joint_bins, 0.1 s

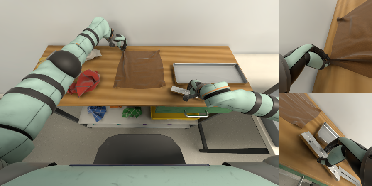R joints 33 72 -48 142 55 -101 117, 382 -247 879, 3 0 -100, 98 -17 3, 23, tips 15 20 104, 15 56 105, 3 55 105. L joints 78 18 -40 22 95 -61 -25, 703 105 871, 2 -2 -100, -70 72 -3, 0, tips 12 -36 103, 18 -47 105, 3 -46 104. Torso joints 249. Base. Head 0 55. Camera 126 -2 1355, 47 0 -88, 0 -100 0

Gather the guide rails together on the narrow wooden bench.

133 120 126 126 131 120 130 27 128 128 128 128 128 128 128 128 128 128 128 128 127 128 128 128 0 128 128 128 128 128 128 128 128 128 128 128 128 128 128 128
